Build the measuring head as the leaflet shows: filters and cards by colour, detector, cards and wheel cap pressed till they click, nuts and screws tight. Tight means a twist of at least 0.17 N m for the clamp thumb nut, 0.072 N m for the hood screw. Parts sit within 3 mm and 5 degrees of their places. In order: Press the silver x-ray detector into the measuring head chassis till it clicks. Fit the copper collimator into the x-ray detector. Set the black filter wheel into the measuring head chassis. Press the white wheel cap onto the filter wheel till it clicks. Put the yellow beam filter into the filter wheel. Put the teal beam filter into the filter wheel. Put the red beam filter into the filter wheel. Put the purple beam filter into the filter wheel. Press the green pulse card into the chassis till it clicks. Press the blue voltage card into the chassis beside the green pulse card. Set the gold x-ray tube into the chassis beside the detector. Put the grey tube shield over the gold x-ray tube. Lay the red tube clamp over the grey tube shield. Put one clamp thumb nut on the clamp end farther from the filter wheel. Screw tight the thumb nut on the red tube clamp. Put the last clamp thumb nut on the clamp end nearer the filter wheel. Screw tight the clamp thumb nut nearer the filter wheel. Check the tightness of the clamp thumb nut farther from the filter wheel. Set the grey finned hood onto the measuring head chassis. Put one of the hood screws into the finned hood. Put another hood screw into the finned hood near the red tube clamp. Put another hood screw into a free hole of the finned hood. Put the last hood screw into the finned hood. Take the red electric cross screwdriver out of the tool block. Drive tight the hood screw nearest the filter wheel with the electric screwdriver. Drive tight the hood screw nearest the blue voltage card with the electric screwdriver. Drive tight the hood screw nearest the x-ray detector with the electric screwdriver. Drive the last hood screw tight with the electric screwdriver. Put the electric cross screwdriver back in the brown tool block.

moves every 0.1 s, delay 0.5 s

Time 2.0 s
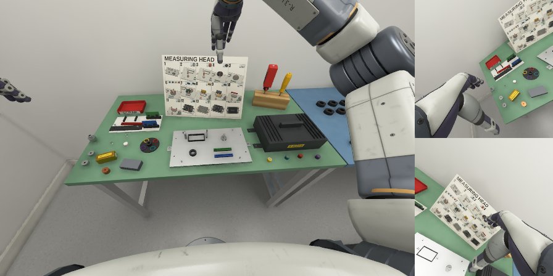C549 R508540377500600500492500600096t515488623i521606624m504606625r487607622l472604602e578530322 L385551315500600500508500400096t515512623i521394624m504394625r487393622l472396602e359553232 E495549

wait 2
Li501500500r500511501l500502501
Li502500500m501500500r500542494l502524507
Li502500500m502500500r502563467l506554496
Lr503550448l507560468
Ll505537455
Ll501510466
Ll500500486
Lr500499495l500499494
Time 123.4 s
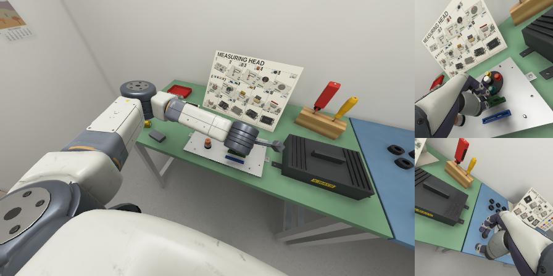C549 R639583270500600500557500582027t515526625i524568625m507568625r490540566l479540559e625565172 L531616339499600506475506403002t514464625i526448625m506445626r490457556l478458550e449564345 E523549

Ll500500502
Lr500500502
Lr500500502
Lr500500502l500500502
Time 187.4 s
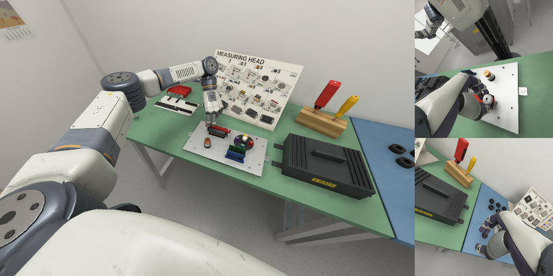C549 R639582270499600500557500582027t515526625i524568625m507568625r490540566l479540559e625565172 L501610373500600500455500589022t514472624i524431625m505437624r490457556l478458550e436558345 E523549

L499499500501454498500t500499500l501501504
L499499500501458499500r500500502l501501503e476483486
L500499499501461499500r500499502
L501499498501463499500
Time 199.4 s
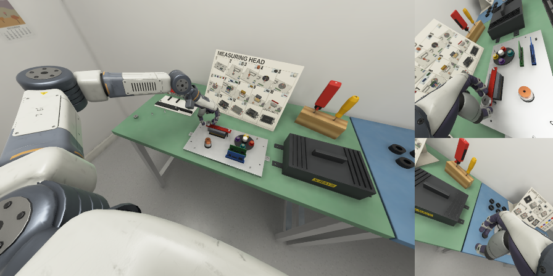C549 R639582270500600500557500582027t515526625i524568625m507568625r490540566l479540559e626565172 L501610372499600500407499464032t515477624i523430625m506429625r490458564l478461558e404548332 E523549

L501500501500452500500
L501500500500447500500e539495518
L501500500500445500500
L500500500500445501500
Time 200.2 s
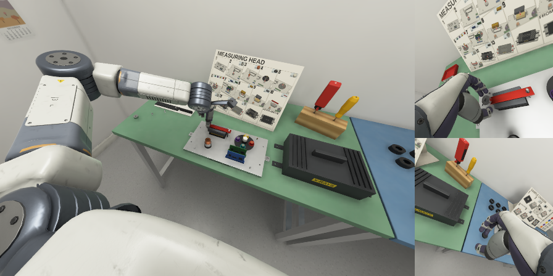C549 R639582270500600500557500582027t515526625i524568625m507568625r490540566l479540559e626565172 L501610372501600500509500400032t515477624i523430625m506429625r490460566l479461560e422542340 E523549

L500499499499444501500t500496500i500501500m500502500e546476497
L501499499499456500500t500497500i500503500m500503500e532486497
L501499500499478500500t501497499i500502499m500502499
Lt501491498i500507499m500506499r500499498l500500499
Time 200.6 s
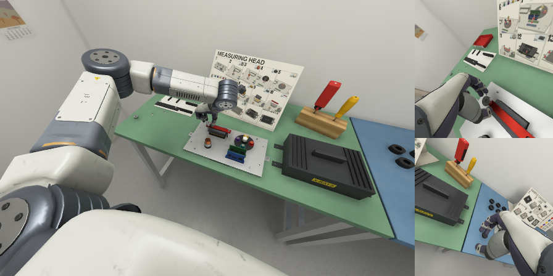C549 R639582270500600500557500582027t515526625i524568625m507568625r490540566l479540559e626565172 L501611372501600500580500440032t515477624i523430625m506429625r490460566l479461560e442542345 E523549

Lt501485496i499509498m500508497r500500497l500500497
Lt502483495i499508498m500508497r500500497
L500500500500513500500r500500497l501500497
L500500500500534500500t501484495i499508498r500500497
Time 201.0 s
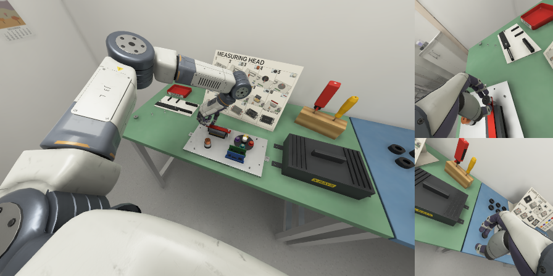C549 R639582270500600500557500582027t515526625i524568625m507568625r490540566l479540559e625565172 L501611372500600500600500495021t515471624i523435625m506435625r490460566l479461560e455536344 E523549

L500500500500550500500r500500497l501499498e476484496
L500500500500555500500r500500497l500500498
L500500500500556500500e462487494
L500500500500556500500r500499497l500500498
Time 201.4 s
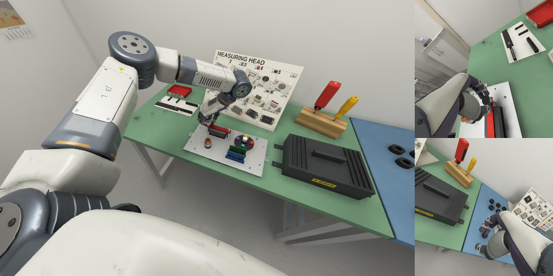C549 R639582270500600500557500582027t515526625i524568625m507568625r490540566l479540559e625565172 L501611372500600500599500489016t516469624i524438625m506437625r490460563l479461556e455535344 E523549

L500500500500555500500
L500500500500555500500e444512490
L500500500500556500500r499499499l500499499
L500500500500554500500
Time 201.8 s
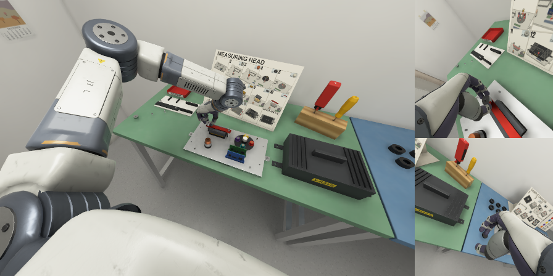C549 R639582270500600500557500582027t515526625i524568625m507568625r490540566l479540559e626565172 L501611372500600500562500422016t515469624i524438625m506437625r490460559l479461554e442529342 E523549

L500500500500549500500e465505485
L500500500499541499500m500508497r500499499l500499499
L500500499499535499500
L500501499500533500500
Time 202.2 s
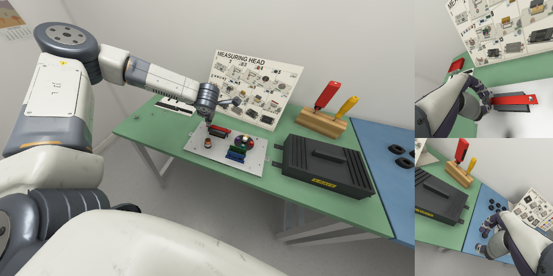C549 R639582270500600500557500582027t515526625i524568625m507568625r490540566l479540559e626565172 L501611372499600500475500403016t515469624i524438625m506437625r490459557l479460552e420533337 E523549

L500501500500532500500
L500500500500530500500e494518501
L500500500500530500500e494530503
L500501500500532500500e498536505
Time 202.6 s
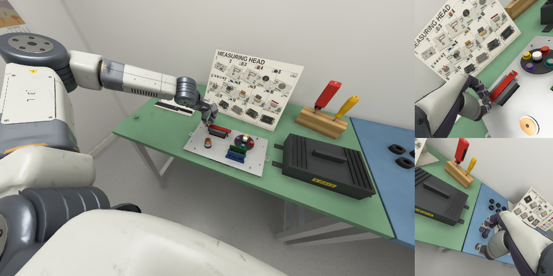C549 R639582270500600500557500582027t515526625i524568625m507568625r490540566l479540559e626565172 L501610372500600500425500434016t515469624i524439625m506437625r490458556l478458551e409534332 E523549

L501500500500538500500e506537508
L500500500500542500500e514535511
L500501500500547500500
L500501500500553500500
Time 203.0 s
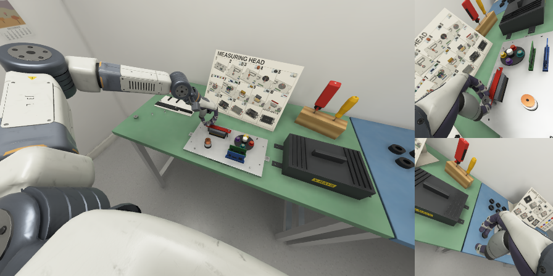C549 R639582270500600500557500582027t515526625i524568625m507568625r490540566l479540559e626565172 L501611372500600500403500474016t515469624i524439625m506437625r490458556l478458551e407541332 E523549

L500501500500556500500
L500501500500557501500t502486496i498507498m499507498r500499500e552502517
L500501499500556501500t501494498i499503499m500503499
L500500499500554501500t500501500i500499500m500499500r500501500
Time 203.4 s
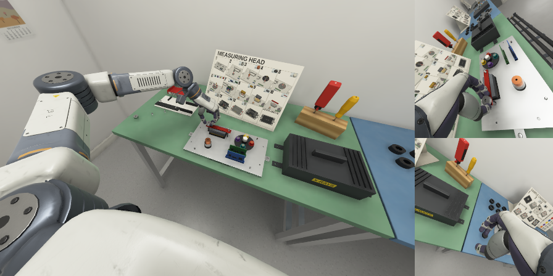C549 R639582270500600500557500582027t515526625i524568625m507568625r490540566l479540559e626565172 L501611372500600500407500537016t515469624i524439625m506437625r490458556l478458551e412555337 E523549

L500500500500523501500t499502500i501497500m501497500r500501500e523497504
L500500500501479502500t499503500i501495500m500495500
L499500500501452502500t499505500i500492500m500493500r500501502l500501501
L498500500501445500500t500505500r500501506l501502505e448499487
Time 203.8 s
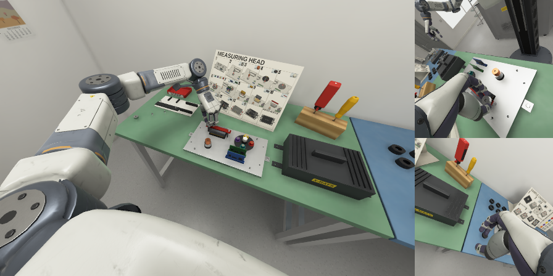C549 R639582270500600500557500582027t515526625i524568625m507568625r490540566l479540559e626565172 L501611372501600500456501590017t516470624i523439625m506438625r490457556l478458551e433558344 E523549

L499500501501443500500t500503500r500501506l500501504
L500499501501443500500l500501503e451491481
L501499500501448499500r500500502l500500502
L500499500501453498500t500499500r500500502e470484484
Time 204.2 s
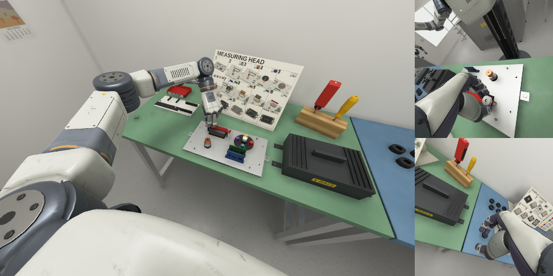C549 R639582270499600500557500582027t515526625i524568625m507568625r490540566l479540559e626565172 L501611372500600500446500584026t515475624i524433625m506433625r490458557l478459551e430557344 E523549

L500500500501457499500r500500502l501500502
L500499500501461499500r500500502
L500499499501464499500r500500502l500500502e493485494
L501499499500465499500
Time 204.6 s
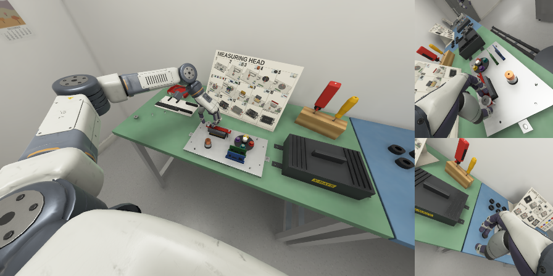C549 R639582270500600500557500582027t515526625i524568625m507568625r490540566l479540559e626565172 L501611372499600500401499511033t515478624i524430625m506430625r490459563l478460556e411555336 E523549

L501499500500465500500e504488501
L500500500500463500500
L500500500501462499500l501501501
L501500500501457499500e520496511
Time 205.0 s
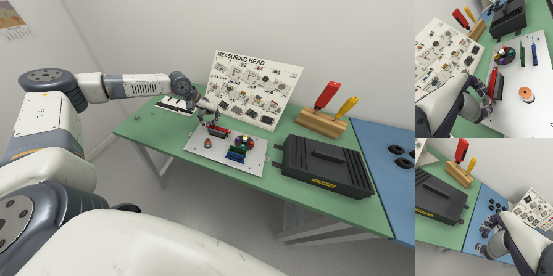C549 R639582270500600500557500582027t515526625i524568625m507568625r490540566l479540559e626564172 L501611372499600500410500456032t515477624i524430625m506430625r490460565l478461558e405547332 E523549

L501500501500451500500
L501500501500446500500
L501501500499444501500e548497519
L501500500499444501500
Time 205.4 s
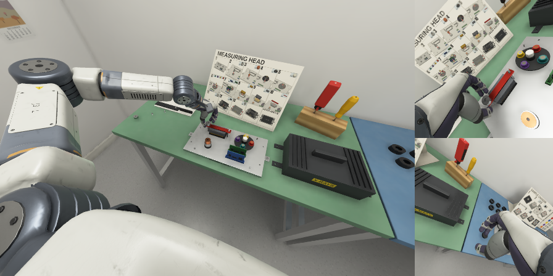C549 R639582270500600500557500582027t515526625i524568625m507568625r490540566l479540559e626565172 L501611372500600500441500420032t515477624i524430625m506430625r490460566l478461559e407545333 E523549

L500500500500444501500
L500501499499444501500e549498509
L500501499499445501500t500498500i500502500m500502500e550482504
L501500499499443501500t500492500i500509500m500508500e550476500
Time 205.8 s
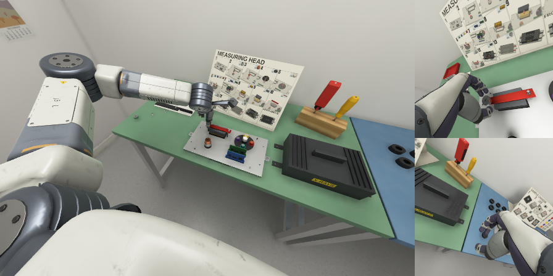C549 R639582270500600500557500582027t515526625i524568625m507568625r490540566l479540559e626565172 L501611372501600500513500401032t515477624i524430625m506430625r490460566l479461560e423543341 E523549

L501500499499444501500t500495499i500502500m500502500l500500499e543480497
L501499499499461500500t500496500i500505500m500505500l500499500
L500499500499483500500t500501500i500505500m500505500
L499500500499496500500t500502500i500505500m500504500
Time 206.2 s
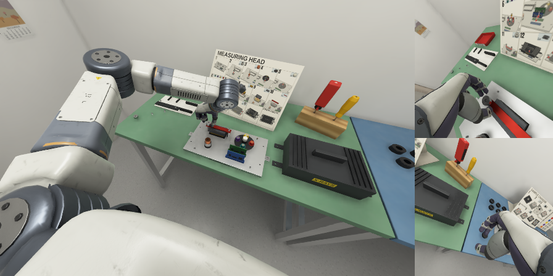C549 R639582270500600500557500582027t515526625i524568625m507568625r490540566l479540559e626565172 L501611372501600500582500442031t515476624i524430625m506430625r490460566l479461560e443541344 E523549

Lt500499500i500501500m500500499
Lt501490498i499501499m500501499r500500499l500500499
Lt502483496i499505498m500505498r500500497l500500497
L500501500500507500500t502483495i499507498m499507498e499495499
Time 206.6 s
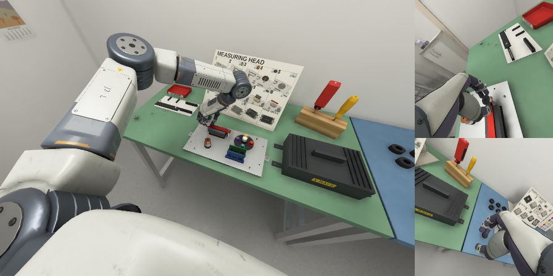C549 R639582270500600500557500582027t515526625i524568625m507568625r490540566l479540559e625565172 L501611372500600500600500495020t515472624i524436626m506437625r490460566l479461560e455537344 E523549

L499500500500527500500t502486496r500500497l501500497
L499500500500546500500t501490497m500505498r500500497
L499500501500555500500l501499498e470485496
L500500501500556500500t501487496i499508498m500505498r500500497l500500498
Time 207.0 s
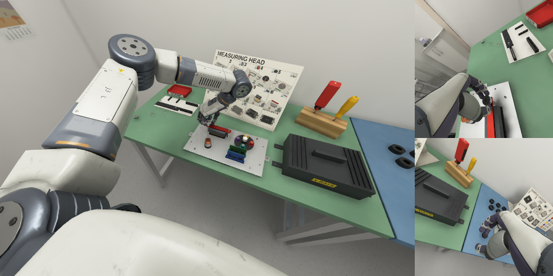C549 R639582270500600500557500582027t515526625i524568625m507568625r490540566l479540559e626565172 L501611372500600500600500495017t515469624i524437625m507437625r490460564l479460558e455537344 E523549

L500500500500555500500t501484496m500506498l500500498e459490493
L501500500500555500500t501483495r500499497l500500498
L501500500500556500500i498508497l500499498
L501500500500555499500t502484495r499499498l500499498e444513487
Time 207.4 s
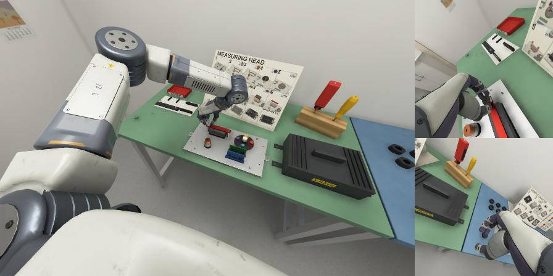C549 R639582270500600500557500582027t515526625i524568625m507568625r490540566l479540559e626565172 L501611372500600500581500441017t515470624i524438625m506439624r490460561l479460555e447532343 E523549

L500500500500555499500t502486496i499507498r499499498
L500500500500552500500t502484495i499508497m499507497l500499499
L501500499500544500500r500499499
L501501499500536500500r500498499e485500492
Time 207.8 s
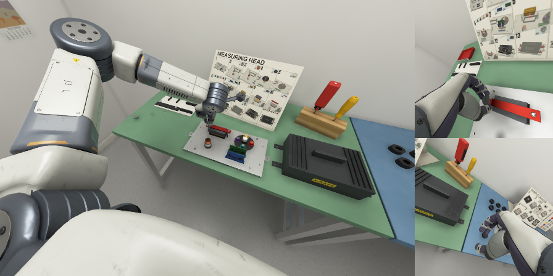C549 R639582270500600500557500582027t515526625i524568625m507568625r490540566l479540559e626565172 L501611372499600500501500400016t514469624i524438625m506438625r491459558l479459552e428530339 E523549

L501501499500534500500t501488496i499507498m500505498
L500500499500532500500
L500500500500531500500t502486496i499508498m501506498e493517500
L501500500500530500500t502488497i499507498m501505498e492530502
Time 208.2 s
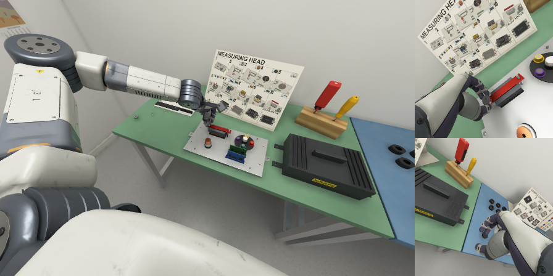C549 R639582270500600500557500582027t515526625i524568625m507568625r490540566l479540559e626565172 L501611372499600500436500423016t515469624i524437625m505439625r490458556l478458551e411535333 E523549

L500500500499531500500t502489497i499506498e497532504
L500501499499536500500i499505499e504536507
L501500499500541500500t501488496i499506498e512537510
L500501499500546500500
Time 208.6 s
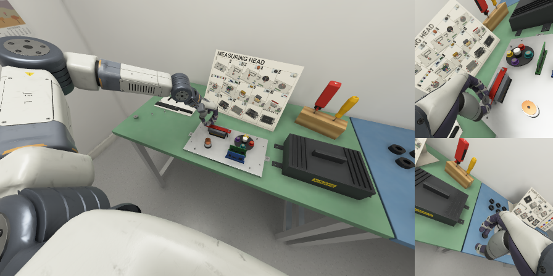C549 R639582270500600500557500582027t515526625i524568625m507568625r490540566l479540559e626565172 L501611372499600501410500455016t514470624i524438625m506439625r490457556l478458551e407537332 E523549

L500501499500551500500t501486496i499507498
L500500499500555500500t501485496i499508498m499506498
L500500499500556500500t501486496i499507498
L500501499500556501500t501492498i499504499m500503499e555500516
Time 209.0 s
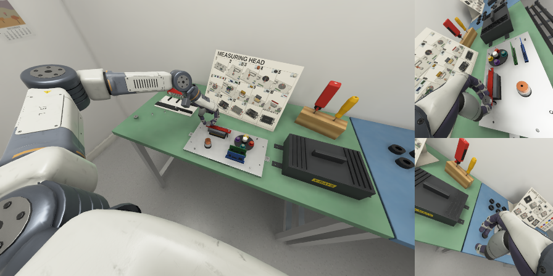C549 R639582270500600500557500582027t515526625i524568625m507568625r490540566l479540559e626564172 L501611372500600500401500514017t515470624i524438625m507439624r490457556l478458551e409552335 E523549

L500501499500556501500t500499500i499500500m501500500
L500500500500535501500t500502500i500497500m501497500
L499500500500492502500t500503500i500495500m500495500e494497499
L498500500501458502500t500504499i501493500m500492500r500501502l500501501
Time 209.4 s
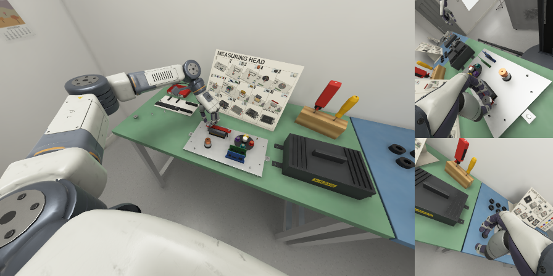C549 R639582270500600500557500582027t515526625i524568625m507568625r490540566l479540559e626565172 L501611372501600500442501581016t515470624i524438625m506439624r490457556l478458551e425558342 E523549

L497500500501445501500t500505500r500502504l501502503
L499499501501443500500i500497500m500496501r500504505l501502505e447497484
L500499501501442499500t500501501r500501506l500501503
L501499500501445499500r500500504l500500502e455489481
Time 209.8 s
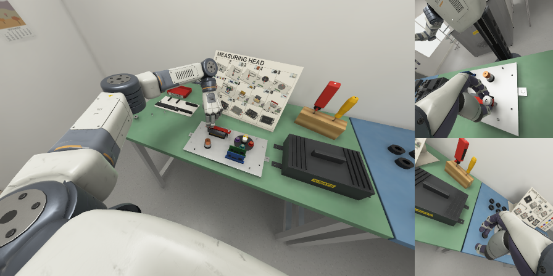C549 R639582270499600500557500582027t515526625i524568625m507568625r490540566l479540559e625565172 L501611372501600499470501595022t515474624i524435625m507436624r490457556l478458551e437557345 E523549

L500499500501451499500r500499503l500500502e467483483
L500499500501455499500r500500502
L500499500501459499500r500500502l500500502
L500499500501462499500
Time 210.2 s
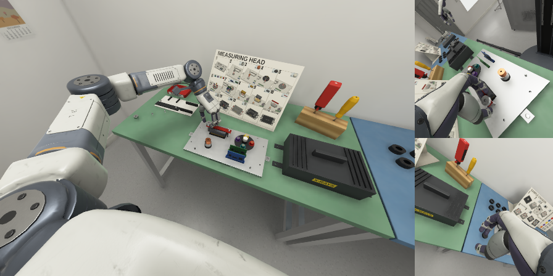C549 R639582270500600500557500582027t515526625i524568625m507568625r490540566l479540560e626565172 L501611372499600500410499543033t514478624i524430625m507430625r490460561l479460555e416557339 E523549

L501499500500463499500r500500501l500500502
L501500499500462499500
L501500499500460500500l501500501e506501504
L500499501501458500500
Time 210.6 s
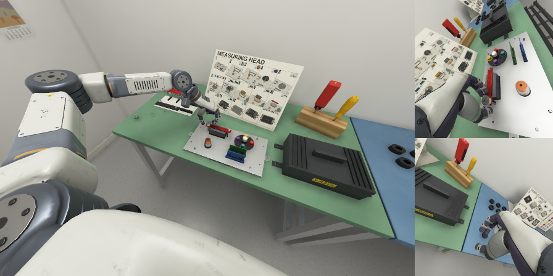C549 R639582270500600500557500582027t515526625i524568625m507568625r490540566l479540559e626565172 L501611372499600500403499476032t515477625i524430625m506430625r490459565l478460557e405550333 E523549

L501500501501452500500
L501500501500447500500
L501500500500445500500e544497520
L501500500500443500500
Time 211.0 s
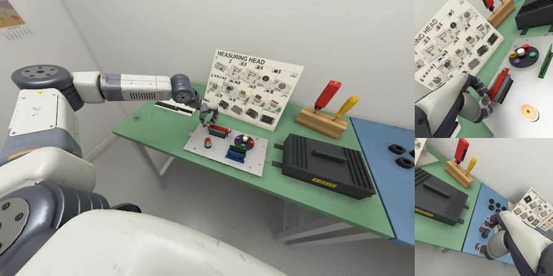C549 R639582270500600500557500582027t515526625i524568625m507568625r490540566l479540559e626565172 L501611372500600500436499423032t515477625i524430625m506430625r490459566l479460559e405548333 E523549

L500500500500443501500
L500501500499444501500e553499513
L501501499499444501500e553481508
L500500499499444501500t500493500i500506500m500506500e551470503
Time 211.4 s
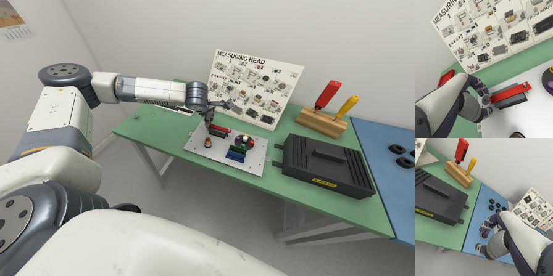C549 R639582270500600500557500582027t515526625i524568625m507568625r490540566l479540559e626565172 L501611372501600500498500400032t515477625i524430625m506430625r490459566l479460559e418549339 E523549

L500499499499443501500i500510500m500510500e547468498
L500499500499448501500t500493500i500505500m500505500e542474496
L500499500499467501500t500494500i500505500m500505500e526484496
L500499500499488500500t501494498i499502499m500503498
